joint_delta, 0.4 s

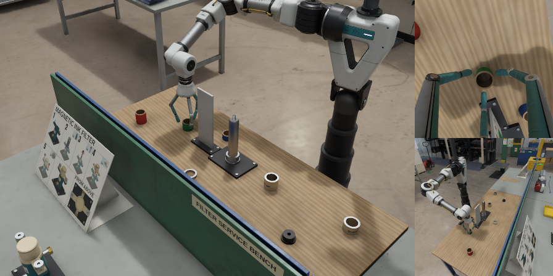R joints 96 96 -123 90 -91 63 59, 327 -591 861, 0 0 -100, -44 90 0, 67, tips 0 -40 199, 34 20 199, -35 20 199. Torso joints 450. Base. Camera 1525 460 1968, -63 -49 -60, -61 79 -1

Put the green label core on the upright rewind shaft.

R493499501499502492501495t500505500i495497500m504497500 B500500500
